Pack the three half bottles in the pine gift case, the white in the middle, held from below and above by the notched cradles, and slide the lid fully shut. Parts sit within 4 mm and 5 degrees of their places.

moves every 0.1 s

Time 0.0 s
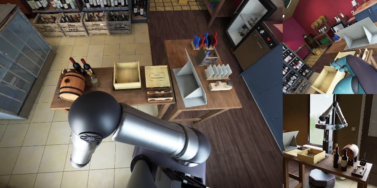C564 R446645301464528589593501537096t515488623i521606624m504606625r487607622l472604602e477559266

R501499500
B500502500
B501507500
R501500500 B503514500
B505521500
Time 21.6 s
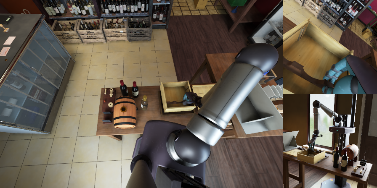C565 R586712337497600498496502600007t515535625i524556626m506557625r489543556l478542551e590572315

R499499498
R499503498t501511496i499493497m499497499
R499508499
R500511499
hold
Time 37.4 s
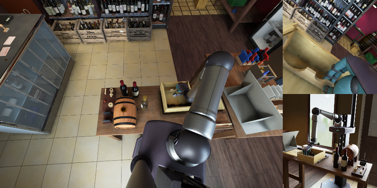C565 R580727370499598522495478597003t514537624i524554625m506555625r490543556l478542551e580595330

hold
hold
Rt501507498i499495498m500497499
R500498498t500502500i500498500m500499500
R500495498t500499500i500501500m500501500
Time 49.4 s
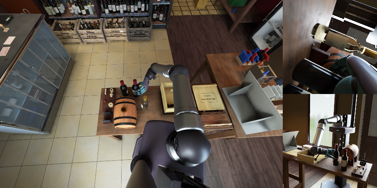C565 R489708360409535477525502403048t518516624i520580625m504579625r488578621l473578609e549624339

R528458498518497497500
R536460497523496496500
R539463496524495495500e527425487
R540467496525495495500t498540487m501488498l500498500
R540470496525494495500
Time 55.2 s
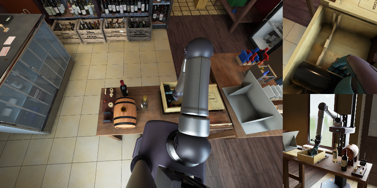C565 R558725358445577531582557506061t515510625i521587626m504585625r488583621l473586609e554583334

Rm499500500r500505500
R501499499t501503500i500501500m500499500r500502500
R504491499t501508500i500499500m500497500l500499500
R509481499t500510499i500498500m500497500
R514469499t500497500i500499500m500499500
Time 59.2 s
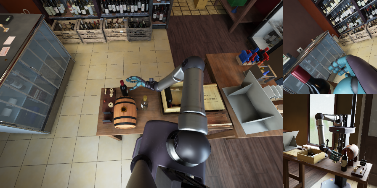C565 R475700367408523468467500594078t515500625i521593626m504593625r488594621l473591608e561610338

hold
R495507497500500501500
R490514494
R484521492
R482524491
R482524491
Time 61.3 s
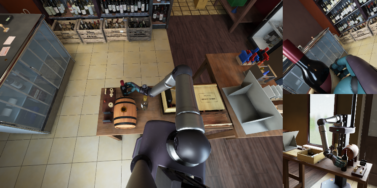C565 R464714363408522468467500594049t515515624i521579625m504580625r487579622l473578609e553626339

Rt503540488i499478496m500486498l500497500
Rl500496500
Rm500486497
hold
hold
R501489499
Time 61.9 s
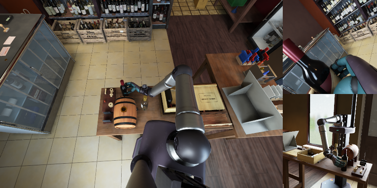C565 R464714363408522468467500594048t516516625i520578625m504579625r487579621l473574609e553626339

R501478499
R503468501501499498500
R506465503504498495500
R513468507508497490500
R520473511511496486500
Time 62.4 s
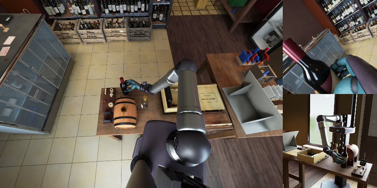C565 R465705364410527467466498594048t515516625i520578625m503579625r487579621l473574609e555614339

R525477514514495483500
R527479515515494481500
R529481514515493480500
R530482513515492479500
R532484511515491479500
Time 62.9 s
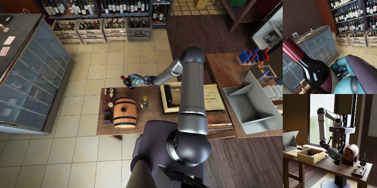C565 R476699369423555469457491590048t515516625i520578625m503579625r487579621l473574609e554595337

R534484510515491479500
R535485508514490480500
R536486507514489480500t502540487m501487497
R537488505513488480500
R539489505513487480500
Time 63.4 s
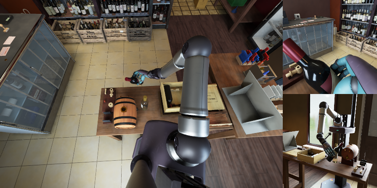C565 R490695373446579473442488581048t515516624i520578625m503579625r487579621l473574609e551579333

R540489504512487480500
R542490502512486480500
R543491500511485480500
R545493499510485481500
R546494497510484481500e495483490
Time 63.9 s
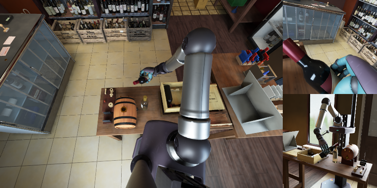C565 R507692375474594479425494566048t515516624i520578625m504579625r487579621l473574609e547569328

R548495496509484481500e496485491
R549496495509483481500
R551497494508482481500
R552498492507482481500
R554499490506481482500t501539487
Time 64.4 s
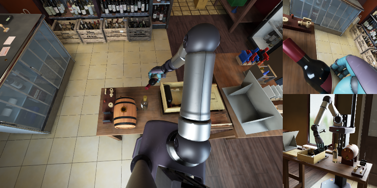C565 R527692373503599487413508548048t515516624i520579625m504579625r487579621l473574609e545563325

R556500489505481482500
R557501487505480482500
R558502486504480482500e504497497
R560503485503480483500
R562504484502480483500
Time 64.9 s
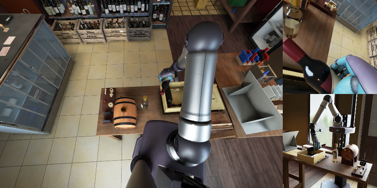C565 R550693369529596498407528525048t515516624i520579625m504579626r487579621l473574609e546561323

R564505483502480483500
R565506481501479483500
R566507479500479484500
R567508479499479484500e515507504
R563509479499481486500e513509505
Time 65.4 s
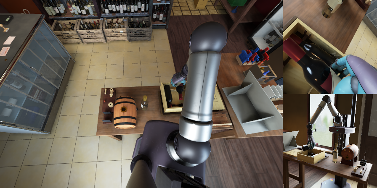C565 R577696363548587510412548499048t515516624i520579625m504579626r487579621l473574609e550562323

R549512483499485489500e507512508
R532513487499490493500
R516510493
Rt500538487i500477495m501486496r501494499
hold
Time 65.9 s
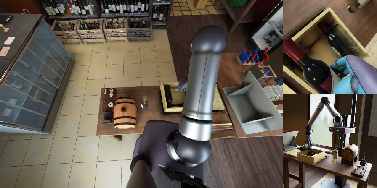C565 R590701359554582516419557487048t515516624i520579625m504579626r487579621l473574609e552566326

hold
hold
R501503500499499499500
R501508501499498500500
R501517502499498500500
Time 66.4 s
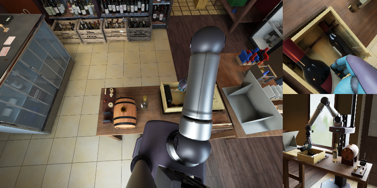C565 R590702359555582516419557486048t515516624i521579625m504579625r487580621l473574609e552567327

R501523501499498500500
R500528501
R500529501
R500528501501500500500
R500527499503500500500
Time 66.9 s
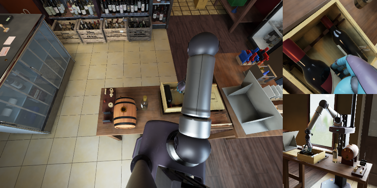C565 R590712360555582516419557484048t515516624i521579625m504579625r487580621l473574609e554576331

R500526497505500501500
R500526495507500501500
R501523496508500501500
R500521496508500501500
R500515497506500501500
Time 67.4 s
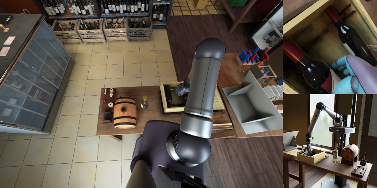C565 R590723360554581523419558489048t515516624i521579625m504579625r487580621l473574609e564582332

R500509497505500501500
R500505498
hold
hold
hold
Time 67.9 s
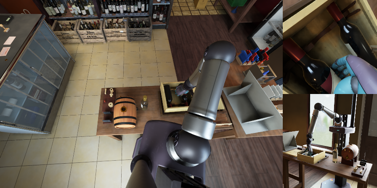C564 R590725360553580528418557492048t515516624i521579625m504579625r487579621l473572609e572583330

R501503499t500530493i500483497m500489498r501496500
Rt499510499i500494500m500496500r500499500l500501500
Rt500499500i500501500m500501500r500501500
Rt500497500i500503500m500503500r500504500l500504500
R502502498t499496500i500505500m500505500r500506500l500505500
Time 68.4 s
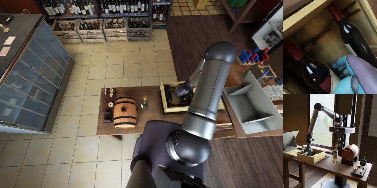C565 R590725360552580528418557491053t516513624i521581626m504581626r487580621l473571609e573583330

Rt499492500i500508500m500508500r500507500l499515501
Rt499495500m500506500r500502500l499517500
Ri500501500m500500499l499520499
Ri500497500m500497500l500519498
R500504498t500494500m500497500l500521497
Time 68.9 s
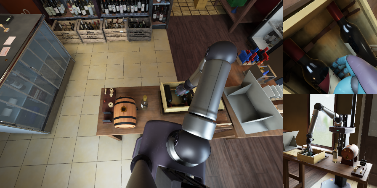C564 R591724361553580528418557492057t515513624i521586626m504585625r488585621l474573610e573582330

R499503498t499492500l499523496
R496496497l498522494e484496504
R493482498t500494500l499504499e482483499
R487469497t500494500l500497501e478473495
R484461497t500498500l500492503e474466492
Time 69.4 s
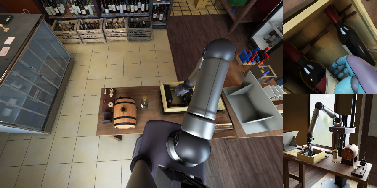C565 R588721360553580527418557491063t515506624i521584626m504585626r488585622l473595607e569579329

R481457497t500503500l500492502e469463490
R481456497e468463488
R483461497e470468488
R486468498l500499500e475474489
R492479498e483484493
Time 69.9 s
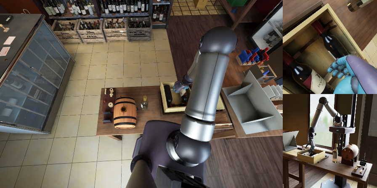C565 R582705359554580527419557491061t515509624i521584626m504585626r488585622l473587609e558565325

Re491492496
R499495499
hold
hold
hold
hold
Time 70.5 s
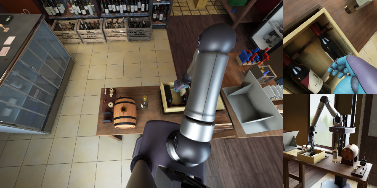C565 R580702359554580526419557491061t515509624i521584626m504585626r488585622l473587609e556563323

R500500499 B500499500
R499500500 B499498500
R498500501 B498497500
R496499502 B498496500
R494499503 B498494500
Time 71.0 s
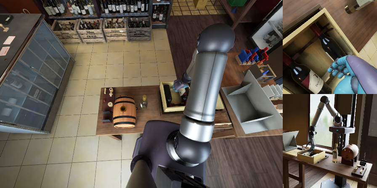C565 R580702360554580526419557491061t515509624i521584626m504585626r488585622l473587609e555563324

R493499505 B497493500
R493500506 B496492500
R491499507 B496491500
R489500508 B495490500
R489500509 B495489500
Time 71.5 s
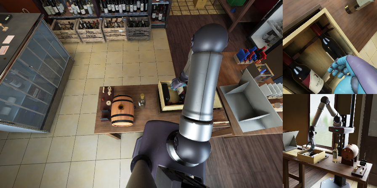C565 R576702363554580526419557491061t515509624i521584626m504585626r488585622l473587609e551564325

R488500509 B495488500
R487499510 B495487500
R486499511 B494487500
R485499511e485504503 B493486500
R484499512e484505503 B493485500
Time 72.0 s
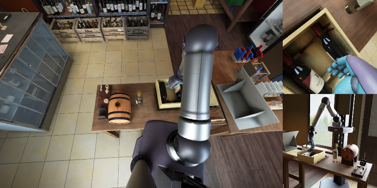C565 R570702367554580526419557491061t515509624i521584626m504585626r488585622l473587609e545565326

R484499512e484505503 B493485500
R484500513e482506504 B493485500
R483500514e482506503 B493484500
R482499514e482506503 B493484500
R483499513e482507503 B493484500
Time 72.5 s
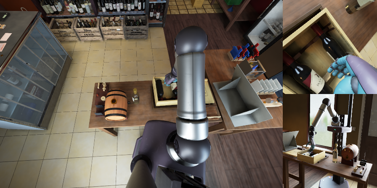C565 R564702373554580526419557491061t515509624i521584626m504585626r488585622l473587609e538567328

R483499513e483506502 B493484499
R482500513e483507502 B493484499
R483499513e484507502 B493485500
R483499513e484507502 B493485500
R484499512e485507502 B493486500
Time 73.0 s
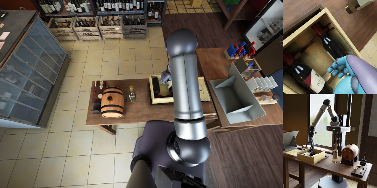C565 R557702379554580526419557491061t515509624i521584626m504585626r488585622l473587609e532570328

R484500511e485508502 B494486500
R486499511e486508501 B494487500
R486499511e487507501 B494487500
R488499510e489507501 B495489500
R487499509e490506501 B495489500
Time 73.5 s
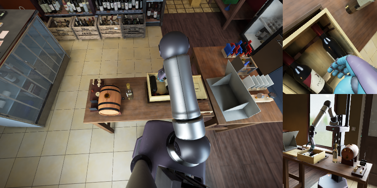C565 R551702383554580526419557491061t515509624i521584626m504585626r488585622l473587609e526572329

R489500509e491506501 B496490500
R490499508e492506501 B496491500
R492499506e493505501 B497493500
R493499505e494504501 B497494500
R494499504e495504501 B498495500
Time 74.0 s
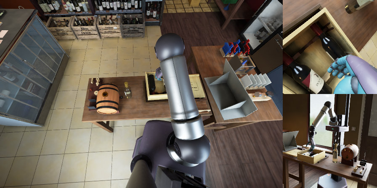C565 R547703386554580526419557491061t515509624i521584626m504585626r488585622l473587609e524574329

R496500502e496504501 B498496500
R497500501e497503500
Re498502500
R499499500
hold
